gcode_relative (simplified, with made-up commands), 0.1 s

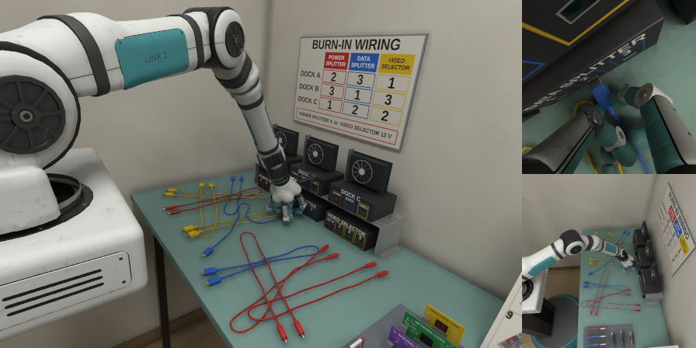R 746 292 820, 49 4 -87, -87 -6 -49, 38, tips 0 28 100, 13 -2 144, 16 22 108, -16 22 108, -15 -1 144. Base. Camera 106 -379 1305, 55 75 -36, 82 -57 6

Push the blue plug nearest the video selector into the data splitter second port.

G91 G1 X1.2 Y0.5 Z0.3 A0.0 B0.0 C0.0 S38.6
